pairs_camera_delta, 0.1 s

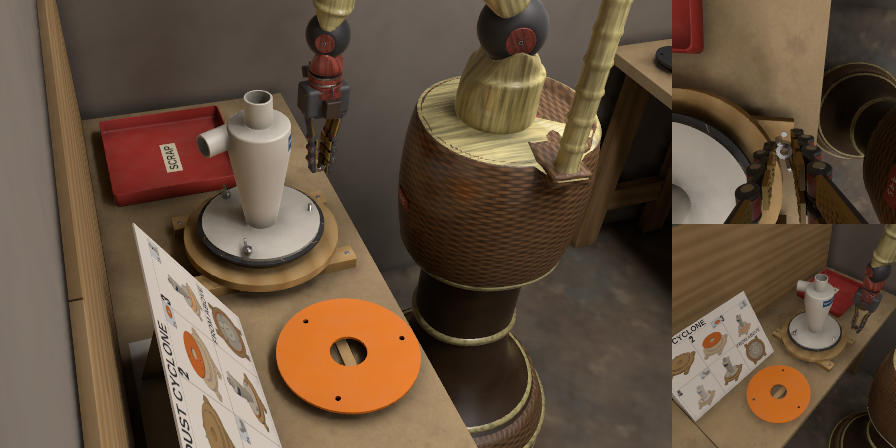R -34 -128 1498, -7 77 63, 90 -22 38, 15. Camera 992, 5 -76 -65

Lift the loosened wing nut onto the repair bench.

position x=-7 y=-6 z=+52 rotation rx=+0.8 ry=+4.6 rz=+2.3 grip=-15
